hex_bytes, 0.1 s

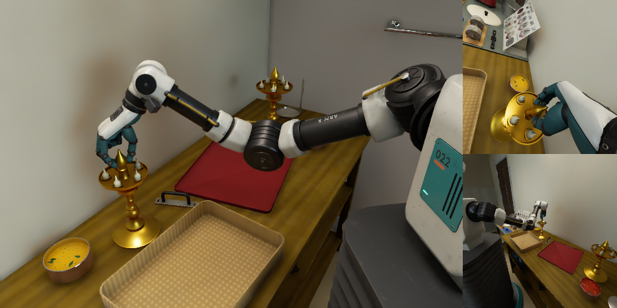R -283 478 728, 0 100 0, -93 0 -38, 21, tips 14 29 124, 24 66 125, 6 66 125, -10 40 62, -21 39 56. Base. Camera 728, -1 54 84, 100 2 0

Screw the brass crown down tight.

7F97FE803810801AA4EFD80D8287E67FE7E77F37FE7F27F38017FF7EC800800800800800800
